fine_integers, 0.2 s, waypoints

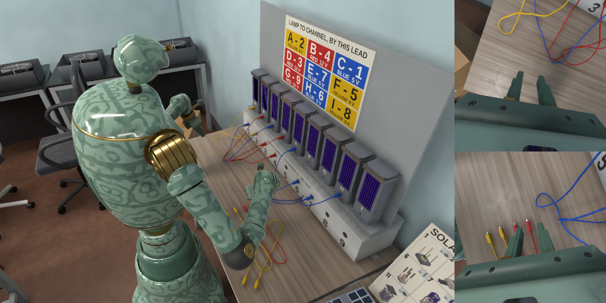R 381 -166 79, 14 48 -87, 96 -27 0, 28. L 365 275 156, 38 0 -93, 0 -100 0, 28. Base. Camera -108 -829 981, 38 68 -63, 85 -53 -6
38081,-16571,7877,-22057,-16661,-5909,2798,36490,27517,15601,30793,45,6008,2783,0,0,0

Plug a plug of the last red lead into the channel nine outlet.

37288,-16298,4840,-21118,-17604,-5653,2798,36525,27555,15587,30792,49,6009,2783,0,-5,-1
